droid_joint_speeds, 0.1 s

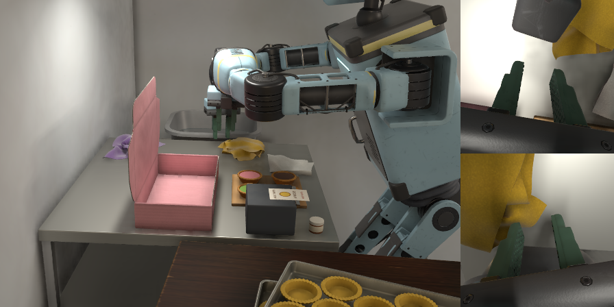R joints 98 39 -81 102 77 -91 -45, 495 -181 40, 0 0 -100, 96 29 1, 31. L joints 108 12 -83 90 87 -86 -13, 478 -40 114, 0 -17 -99, -100 2 0, 30. Torso joints 433. Base. Camera 460 1450 580, 0 -94 -35, -100 -1 3

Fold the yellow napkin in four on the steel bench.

[-0.10, -0.02, -0.03, -0.05, -0.09, 0.09, -0.03, 0.72, 0.00, 0.00, 0.00, 0.00, 0.00, 0.00, 0.00, 0.73, 0.000, 0.000, 0.000, 0.00]
